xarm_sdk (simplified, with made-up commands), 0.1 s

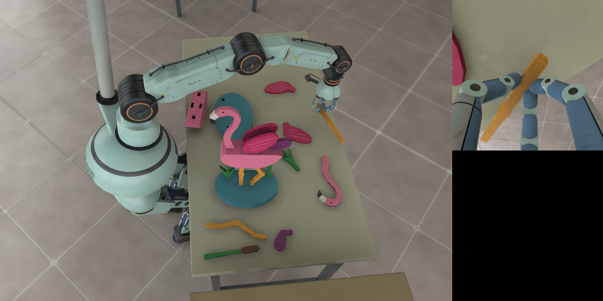R 633 -156 59, -3 -2 -100, 100 -5 -3, 8, tips 0 -17 147, 5 8 144, -6 8 144. Base. Camera -127 -827 1201, 24 49 -84, 89 -45 -1
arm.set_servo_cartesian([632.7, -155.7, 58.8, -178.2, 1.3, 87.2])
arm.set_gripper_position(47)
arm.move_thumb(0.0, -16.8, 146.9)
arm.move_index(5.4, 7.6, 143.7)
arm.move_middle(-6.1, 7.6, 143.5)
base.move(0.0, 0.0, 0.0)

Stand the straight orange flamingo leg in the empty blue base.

arm.set_servo_cartesian([618.6, -150.9, 69.6, -174.6, 4.4, 93.9])
arm.set_gripper_position(0)
arm.move_thumb(0.0, 3.1, 136.0)
arm.move_index(-8.5, -6.0, 132.3)
arm.move_middle(7.8, -5.0, 132.2)
